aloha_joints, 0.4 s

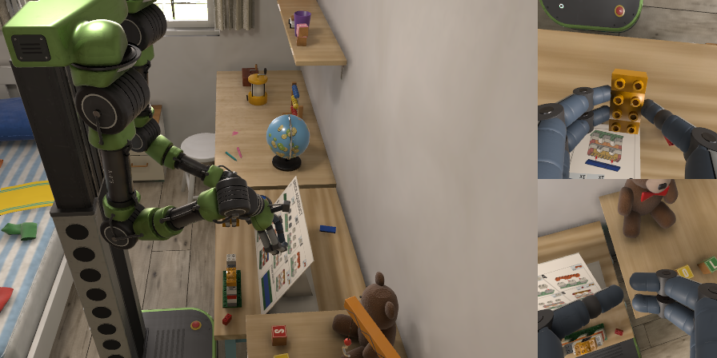R joints 21 -12 137 40 -98 86, 455 -284 413, 50 -18 -85, -23 -97 7, 6, tips 0 -12 129, 12 11 130, -12 11 131. L joints -24 -14 88 -36 -92 -62, 322 184 90, 0 0 -100, 2 100 0, 25, tips 0 21 144, 12 -22 146, -12 -22 146. Torso joints 816. Base. Camera 320 -1161 1305, 8 79 -61, 100 -9 2
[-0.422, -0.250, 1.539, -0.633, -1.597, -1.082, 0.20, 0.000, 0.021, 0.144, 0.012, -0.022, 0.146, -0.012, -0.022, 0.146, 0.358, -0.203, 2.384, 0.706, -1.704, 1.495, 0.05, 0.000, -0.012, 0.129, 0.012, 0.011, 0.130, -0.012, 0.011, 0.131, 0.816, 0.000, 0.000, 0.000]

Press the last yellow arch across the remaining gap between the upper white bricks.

[-0.797, -0.254, 1.658, -0.685, -1.420, -1.488, 0.08, 0.000, 0.000, 0.136, 0.012, -0.001, 0.139, -0.012, -0.002, 0.139, 0.359, -0.203, 2.384, 0.707, -1.704, 1.495, 0.05, 0.000, -0.012, 0.130, 0.012, 0.011, 0.131, -0.012, 0.011, 0.131, 0.816, 0.000, 0.000, 0.000]
